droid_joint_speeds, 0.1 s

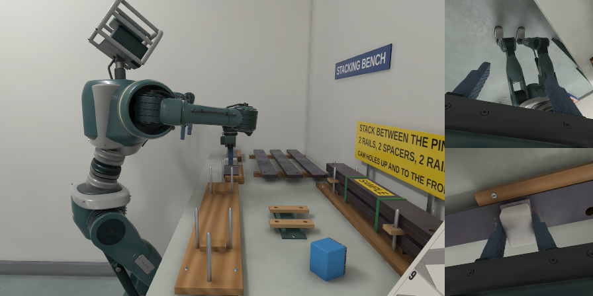R joints 83 17 -87 84 -97 90 104, 488 -36 60, 1 0 -100, -61 -79 0, 39. L joints 115 57 -120 90 -50 89 -161, 430 283 154, -30 -34 -89, -7 -93 37, 86. Torso joints 392. Base. Camera -279 -1074 335, 56 81 -16, 82 -57 -1

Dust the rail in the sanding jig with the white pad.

[0.03, -0.46, 0.00, -0.69, 0.00, -0.02, -0.23, 0.74, 0.00, 0.00, 0.00, 0.00, 0.00, 0.00, 0.00, 0.22, 0.000, 0.000, 0.000, 0.00]
